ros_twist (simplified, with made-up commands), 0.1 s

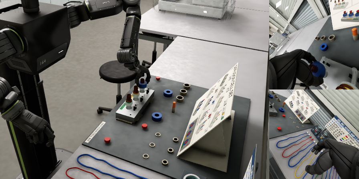R 362 -370 1026, 0 0 -100, 97 26 0, 42, tips 13 12 105, 20 66 105, 5 67 105, -8 33 55, -18 33 50. L 431 284 898, 0 1 -100, -45 -89 0, 43, tips 13 -9 104, 20 -65 105, 5 -65 106, -9 -34 55, -18 -32 50. Base. Camera 858 -802 1602, -33 77 -54, 91 41 3

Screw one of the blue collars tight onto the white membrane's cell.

right_twist: {linear: {x: 0.000, y: 0.000, z: 0.000}, angular: {x: 0.00, y: 0.00, z: 0.00}}
right_gripper: {position: 0.042}
right_thumb: {thumb_x: 0.000, thumb_y: 0.000, thumb_z: 0.000}
right_index: {index_x: 0.000, index_y: 0.000, index_z: 0.000}
right_middle: {middle_x: 0.000, middle_y: 0.000, middle_z: 0.000}
right_ring: {ring_x: 0.000, ring_y: 0.000, ring_z: 0.000}
right_little: {little_x: 0.000, little_y: 0.000, little_z: 0.000}
left_twist: {linear: {x: 0.000, y: 0.000, z: 0.000}, angular: {x: 0.00, y: 0.00, z: 0.00}}
left_gripper: {position: 0.026}
left_thumb: {thumb_x: 0.009, thumb_y: -0.091, thumb_z: -0.020}
left_index: {index_x: 0.000, index_y: 0.035, index_z: -0.010}
left_middle: {middle_x: 0.000, middle_y: 0.036, middle_z: -0.010}
left_ring: {ring_x: 0.000, ring_y: 0.000, ring_z: -0.020}
left_little: {little_x: 0.000, little_y: 0.010, little_z: -0.010}
cmd_vel: {linear: {x: 0.000, y: 0.000}, angular: {z: 0.00}}
